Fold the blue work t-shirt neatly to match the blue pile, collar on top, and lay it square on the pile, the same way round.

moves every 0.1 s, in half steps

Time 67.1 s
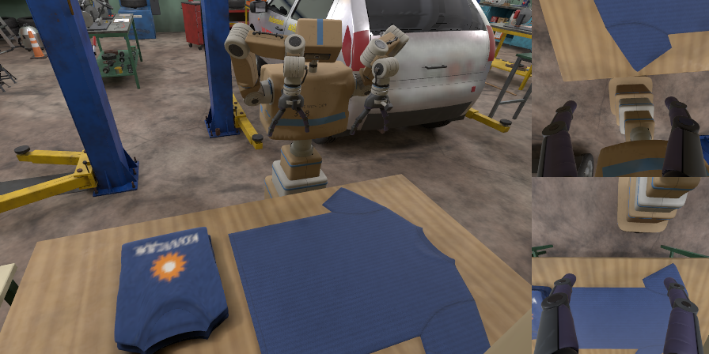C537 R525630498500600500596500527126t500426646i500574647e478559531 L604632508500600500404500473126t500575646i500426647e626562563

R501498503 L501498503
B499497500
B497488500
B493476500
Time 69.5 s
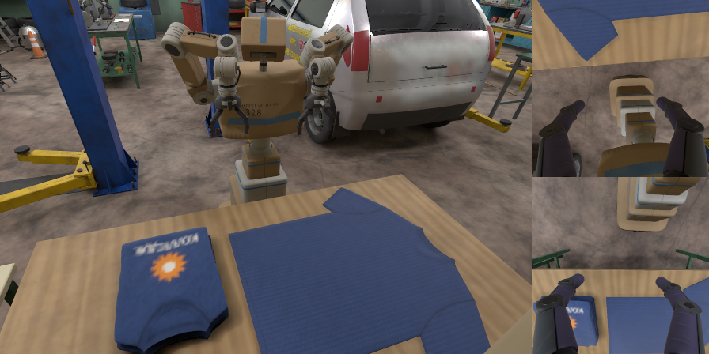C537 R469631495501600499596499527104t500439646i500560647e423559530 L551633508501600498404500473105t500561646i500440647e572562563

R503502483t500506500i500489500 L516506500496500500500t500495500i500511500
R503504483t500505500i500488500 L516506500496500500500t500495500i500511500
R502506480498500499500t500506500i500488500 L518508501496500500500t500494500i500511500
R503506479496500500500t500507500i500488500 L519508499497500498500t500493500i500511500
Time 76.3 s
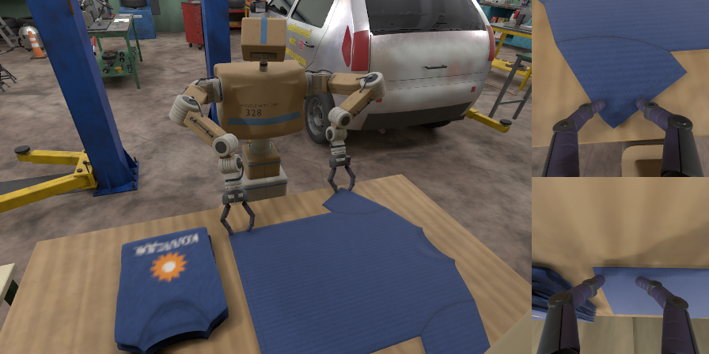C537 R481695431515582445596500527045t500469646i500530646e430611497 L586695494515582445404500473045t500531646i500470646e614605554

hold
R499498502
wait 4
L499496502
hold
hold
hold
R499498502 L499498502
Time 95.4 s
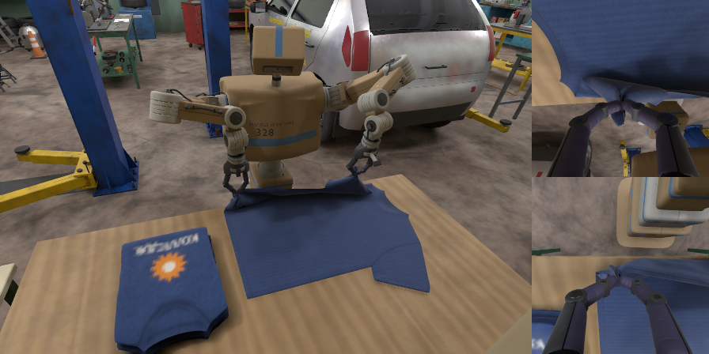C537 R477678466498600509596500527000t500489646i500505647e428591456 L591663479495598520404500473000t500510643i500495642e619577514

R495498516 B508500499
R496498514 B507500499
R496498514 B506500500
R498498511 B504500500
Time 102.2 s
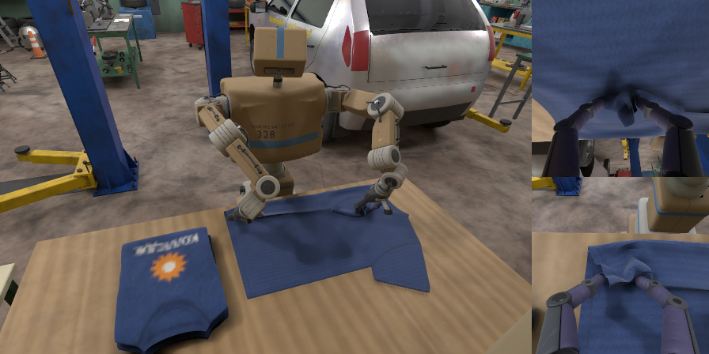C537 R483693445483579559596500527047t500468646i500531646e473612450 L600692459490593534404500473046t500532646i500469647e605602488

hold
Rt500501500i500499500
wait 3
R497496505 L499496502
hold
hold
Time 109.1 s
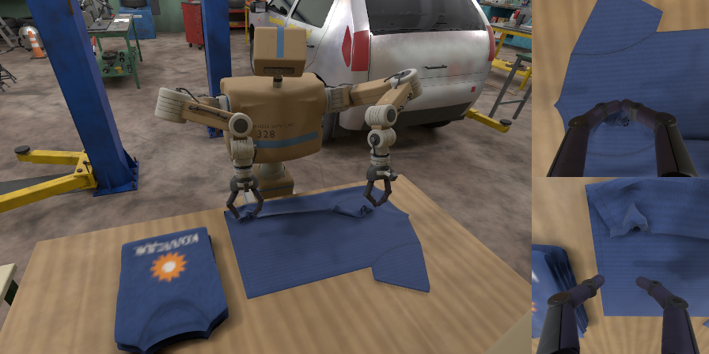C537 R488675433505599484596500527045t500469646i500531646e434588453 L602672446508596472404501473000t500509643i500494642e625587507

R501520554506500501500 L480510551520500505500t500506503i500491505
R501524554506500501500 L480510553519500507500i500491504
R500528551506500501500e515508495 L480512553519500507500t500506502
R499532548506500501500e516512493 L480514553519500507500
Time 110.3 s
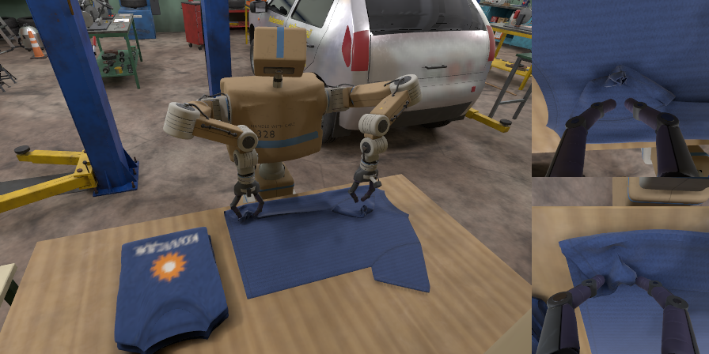C537 R488693451503600491596500526045t500469646i500531646e440597448 L595685466501600500404500473012t500514646i500486646e625591504

R501514503 L498516503502500501500
R499508502 L499508502
L499502502
hold
hold
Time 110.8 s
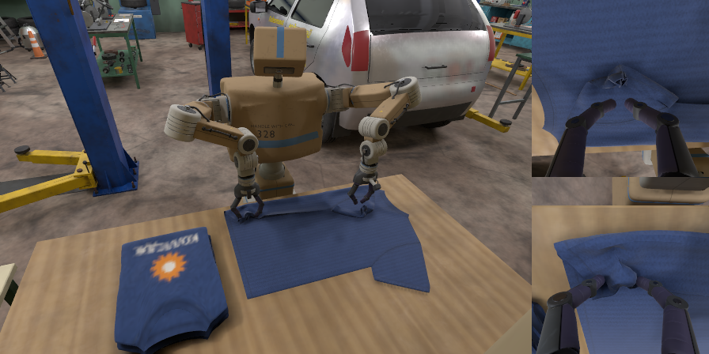C537 R488695451503600491596500526045t500469646i500531646e441599448 L595687466500600500404500473012t500514646i500486646e625593504

hold
hold
Rt500501501
L500496500
Ri500499501
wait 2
Ri500499500
Rt500488500i500511500 L501500491
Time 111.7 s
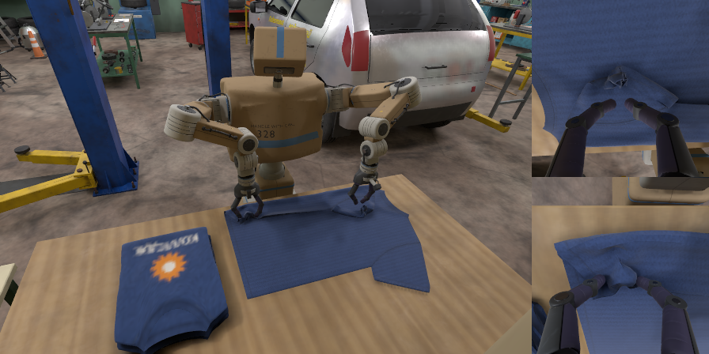C537 R488695451503600491596500526044t500469647i500531647e441599448 L595687465500600500404500473012t500514646i500486646e625593504

R496500500t500474499i500524499 L506502474498500499500
R495500497t500473497i500527498 L510504459497500498500
R495498497t500480497i500522498 L512504456494500499500
R495498497t500489498i500514498 L511506458492500498500
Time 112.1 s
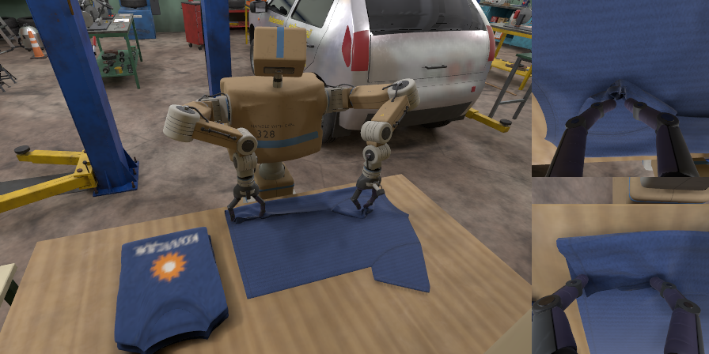C537 R487695450503600491596500526096t500442645i500555646e440599448 L597688458501600498404500473012t500514646i500486646e623594501

R494498499t500503501i500508498 L512506460490500497500
R495498497t500512502i500498501 L513508461490500497500
R495496497t500523501i500476502 L514510464489500498500
R495496497t500531498i500458498 L514512464489500498500
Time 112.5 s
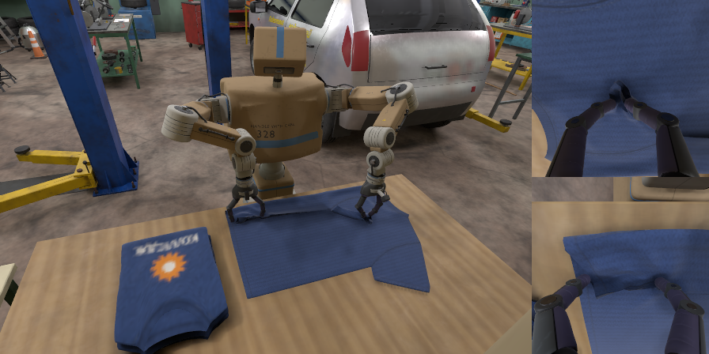C537 R486695449503600491596500526087t500451646i500555646e439599448 L600690450502600493404500473012t500514646i500486646e621596499

R495498497t500533494i500449491 L513512466489500496500
R495498497t500523495i500465491 L512512468490500497500
R493498496i500486496 L511510469489500498500
R493498496t500511500i500494500 L513506470489500498500
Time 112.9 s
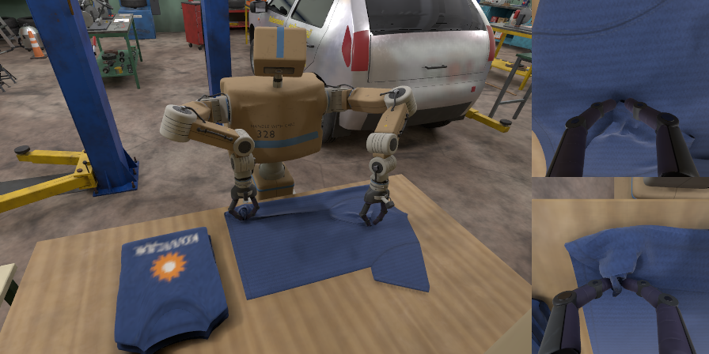C537 R485695448503600491596500526009t500484641i500509639e437599448 L602693442504599486404500473012t500514646i500486646e620599497

R495498497t500506502i500503504 L512504472490500497500
R497498498t500502503i500505504 L511502474490500497500
R495496497t500500502i500504503 L511500477492500498500
Rt500500502i500503502 L508498482494500499500
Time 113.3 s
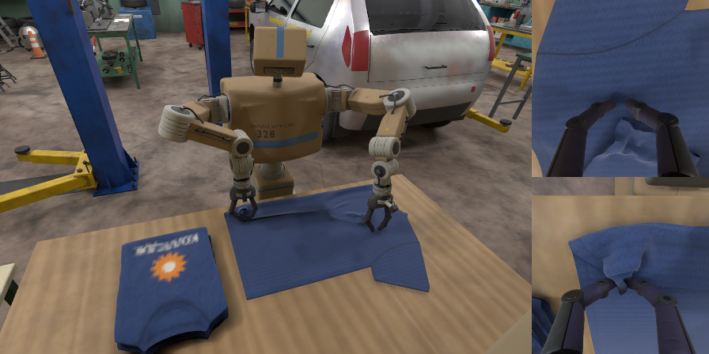C537 R484695447503600491596500526008t500489644i500513644e436599448 L605694436506598480404500473012t500514646i500486646e620601496

Rt500500501i500502501
R499498502i500502501 L500496500498500499500
Rt500499501
Ri500502501
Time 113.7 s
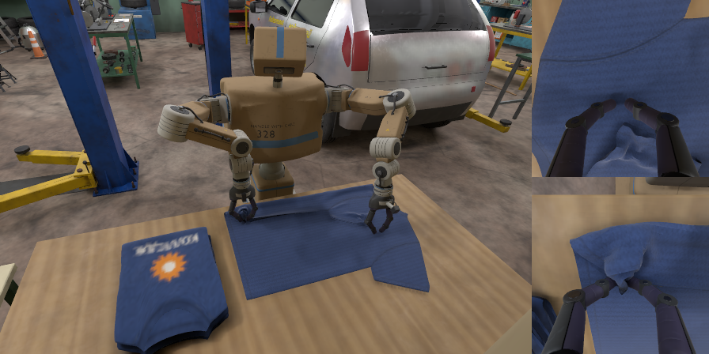C537 R484695447503600491596500526010t500488645i500515645e436599448 L605694435506598479404500473012t500514646i500486646e619601496

R497498501t500494503i500506503 L499494502498500499500t500513500i500487500
R496498500t500472507i500526506 L501490498496500500500t500517500i500483500
R496496500t500448503i500545503 L502486497494500499500
R496496500t500449498i500548499 L503486495492500498500
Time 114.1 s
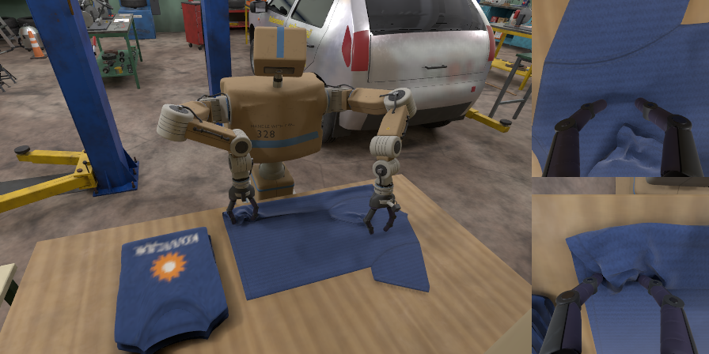C537 R483695446503600491596500526076t500452652i500544651e435599448 L606693434507597476404500473043t500530646i500471646e620600496

R492502498t500457492i500546492 L502484492492500498500
R494500499t500478494i500534490 L502482492492500498500
R494498499t500492498i500523491 L502482492492500498500
R496496500t500500501i500501500 L504482493492500498500
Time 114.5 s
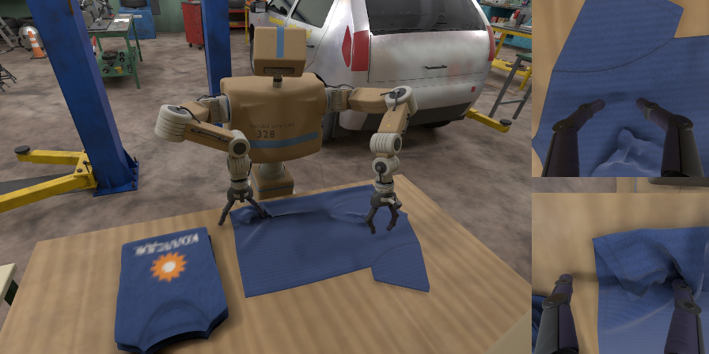C537 R482695445503600491596500526126t500422645i500586641e434599448 L606690432508595471404500473045t500531646i500469646e621599497

R494496499t500504501i500491504 L504482493492500498500
R494496499i500489505 L505480491490500497500
R494496499t500502500 L503480490490500497500
R494496499i500497501 L503478490488500497500
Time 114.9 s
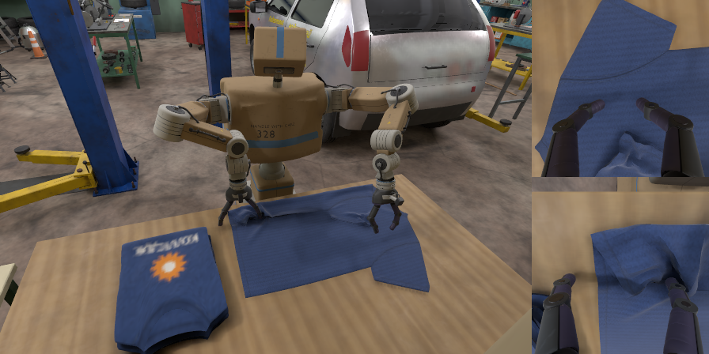C537 R481695445503600491596500526126t500425646i500575646e432599448 L608686429510593464404501473045t500531646i500469646e622598499

R494498499 L503478490488500497500
R494498499 L506478490488500497500e512506507
R494496499 L507476488486500496500e512506507
R494496499 L507476488487500495500e508500507
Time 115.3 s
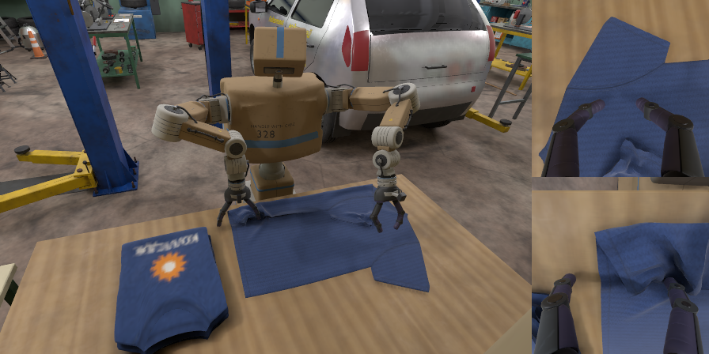C537 R480695444503600491596500526126t500426646i500574647e431600449 L609682426512589456404500473045t500531646i500469646e624597501

R494496499 L505474487487500495500
R494498499 L505474487488500497500
R494498499 L506478490489500498500
L502488497
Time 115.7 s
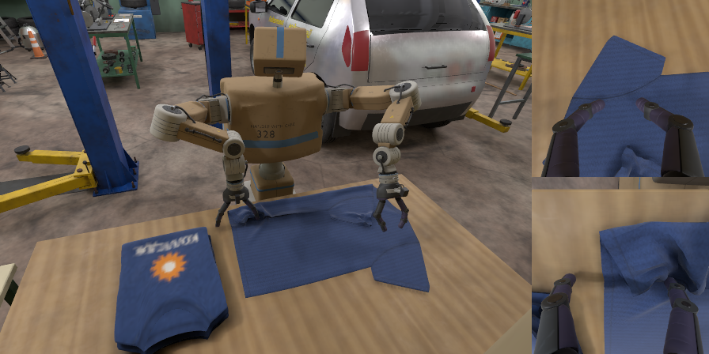C537 R479695443503600491596500526126t500426646i500574647e430600449 L610678423514585449404500473045t500531646i500469646e626596502

hold
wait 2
R496496502
R490496501
R486498501
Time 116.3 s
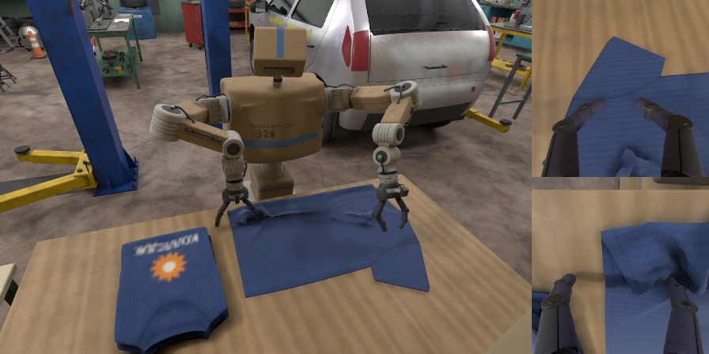C537 R478695443503600491596500526126t500426646i500574647e429600449 L610678423514585449404500473045t500531646i500469646e626596502

R482498499
R480498498
R478498498e483496506
R476498497
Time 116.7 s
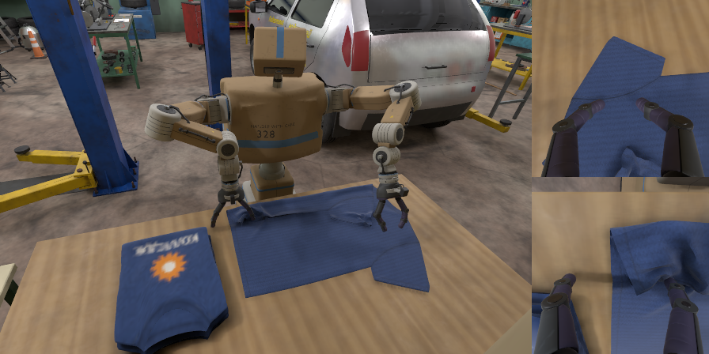C537 R474695443503600491596500526126t500426646i500574647e425600450 L610678423514585449404500473045t500531646i500469646e626596502

R477496496
R474496494
R474496494
R474496494
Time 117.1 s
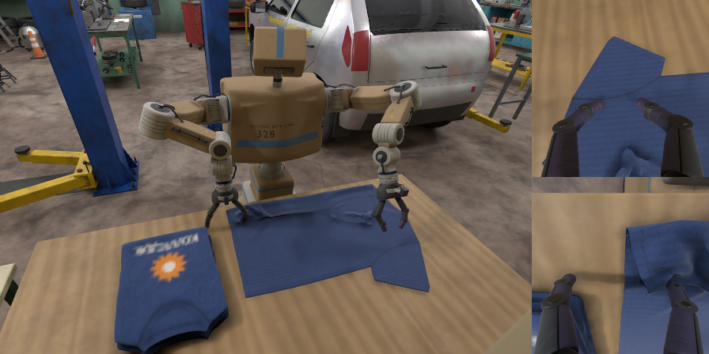C537 R469695441503600491596499527126t500426646i500574647e420600452 L610678423514585449404500473045t500531646i500469646e626596502

R475496495
R478496494
R481496496
R483496497
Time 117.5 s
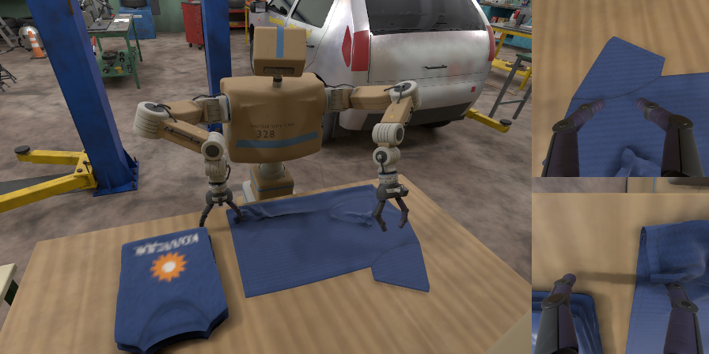C537 R464694440503600491596499526126t500426646i500574647e415600454 L610678423514585449404500473045t500531646i500469646e626596502

R485496498
R488496497
R489496498
hold
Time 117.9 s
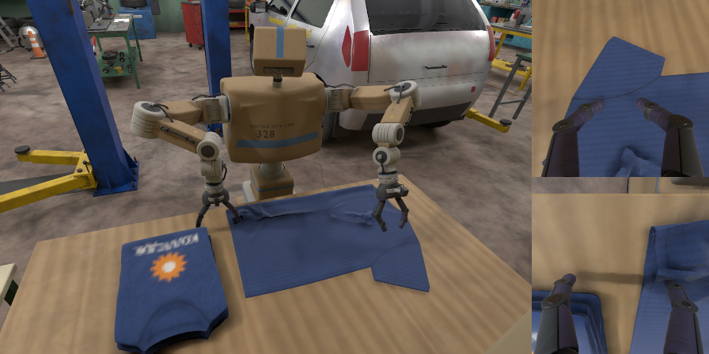C537 R461694439503600491596499526126t500426646i500574647e413601455 L610678423514585449404500473045t500531646i500469646e626596502

hold
hold
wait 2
R502496501
hold
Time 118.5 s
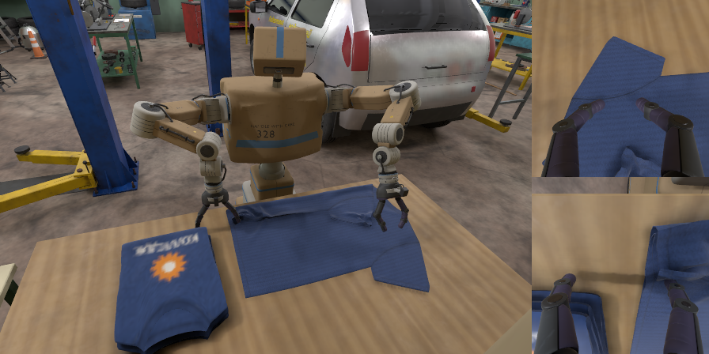C537 R461694439503600491596500526126t500426646i500574647e413600455 L610678423514585449404500473045t500531646i500469646e626596502

hold
hold
R500492504500502500500
R500484504502506501500
R500478507503510499500
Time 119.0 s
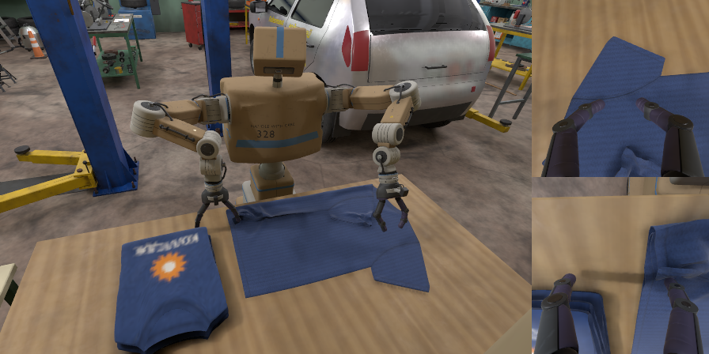C537 R461692439502600492597500524126t500426646i500574647e413600455 L610678423514585449404500473045t500531646i500469646e626596502

R501476510504512500500
R500476512504514500500
R501476514504516500500
R501480519504518500500
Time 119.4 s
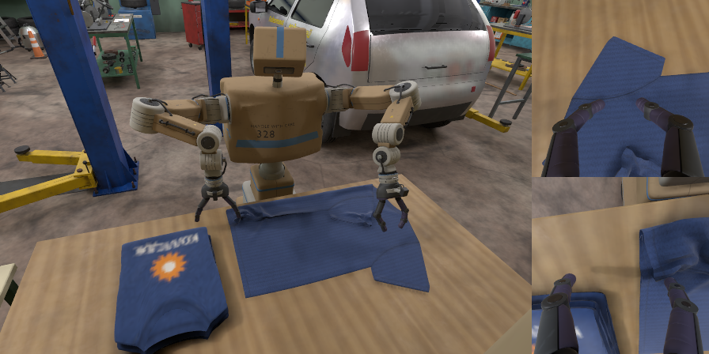C537 R461688441502600494599499513126t500426646i500574647e412597456 L610678423514585449404500473045t500531646i500469646e626596502

R503484523504518500500
R512488530506522501500
R521494540506524501500
R534498552506526501500e539488486
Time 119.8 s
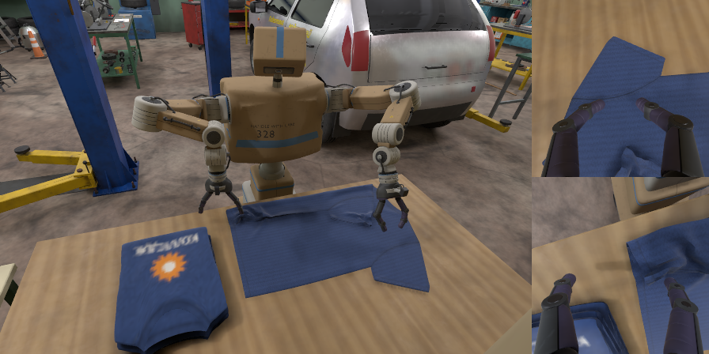C537 R464686448501600498600499497126t500426646i500574647e415596456 L610678423514585449404500473045t500531646i500469646e626596502

R542498559506528501500e549486484
R538498555508528502500
R529498545508526502500
R518502532506520501500
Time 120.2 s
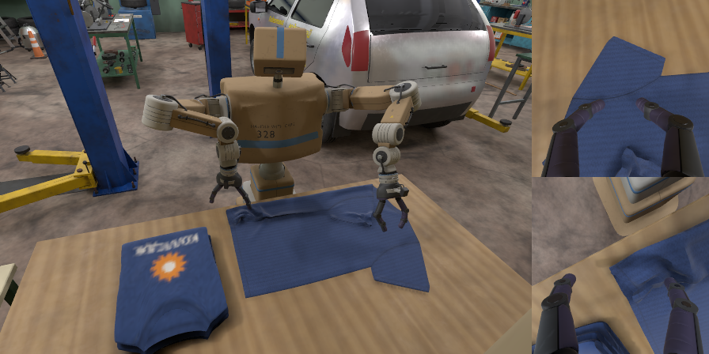C537 R472686458499600503598502478126t500426646i500574647e423593453 L610678423514585449404500473045t500531646i500469646e626596502

R510508522503514499500
R507514516503510499500
R505518512503510499500
R504520509500508500500
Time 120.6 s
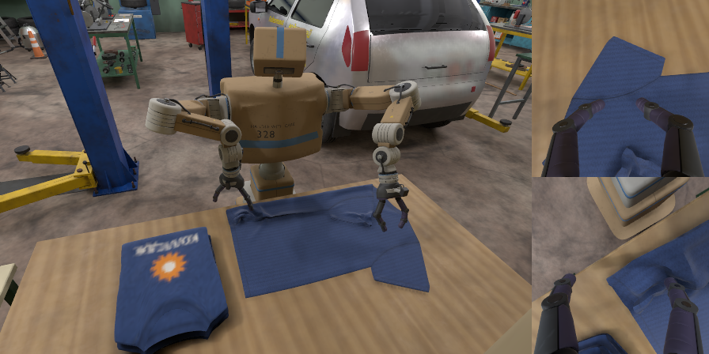C537 R473690461499600504596502471126t500425646i500574647e426595451 L610678423514585449404500473045t500531646i500469646e626596502

R500520507500508500500
R499516506500506500500
R500514504500506500500
hold
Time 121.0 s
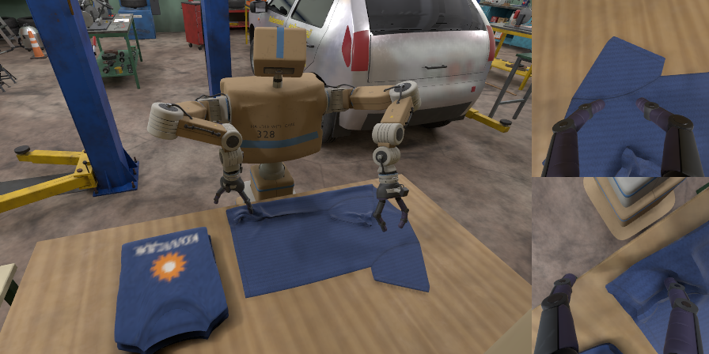C537 R473694462499600504594502466126t500426646i500574647e427599450 L610678423514585449404500473045t500531646i500469646e626596502

hold
R500498500
hold
R499498502
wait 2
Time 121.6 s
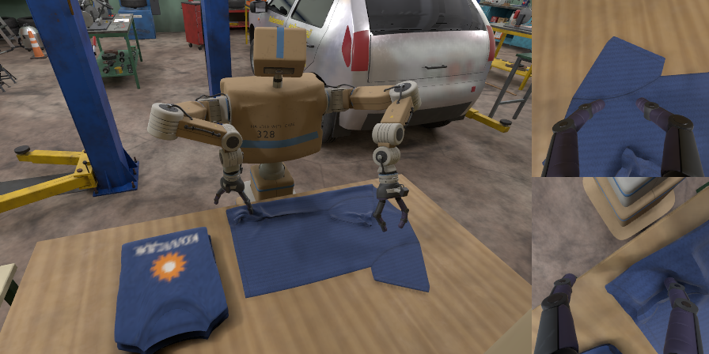C537 R473694461499600504594502466126t500426646i500574647e428599450 L610678423514585449404500473045t500531646i500469646e626596502

R496498500
R492498498
R488498493
R486498492
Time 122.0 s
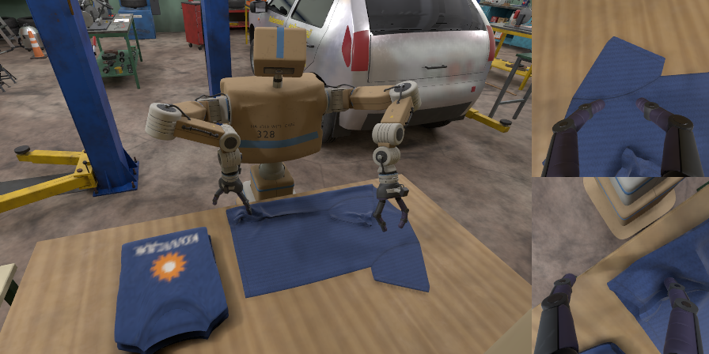C537 R471694460499600504594502466126t500426646i500574647e426599450 L610678423514585449404500473045t500531646i500469646e626596502

R483498490
R482498487
R480498483
R478498482
